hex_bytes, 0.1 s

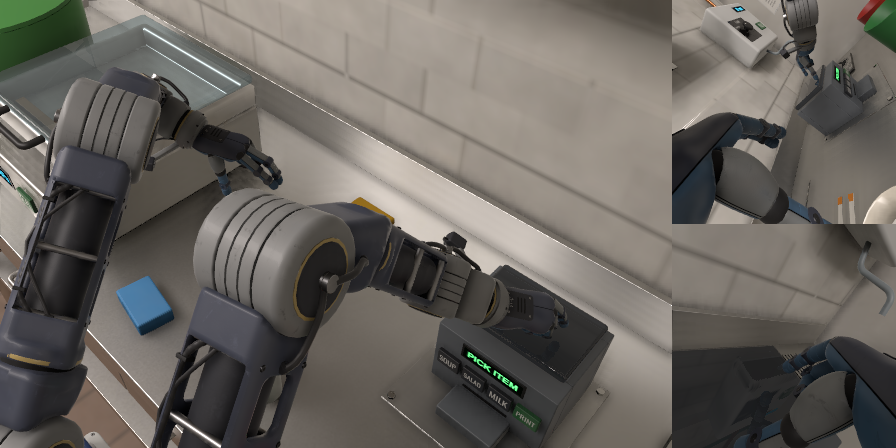R 271 742 556, 29 91 31, 95 -23 -21, 50, tips 13 -3 105, 12 81 105, 5 37 62, -9 34 55. L -148 698 802, 42 90 -13, -85 44 28, 81, tips 13 11 103, 20 -89 104, 5 -90 106, -9 -34 56. Camera 922, -1 70 71, 100 1 0

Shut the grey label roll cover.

800800800800800800643800800800800800800800800800800800800800800800800800800000800800800800800800800800800800800800
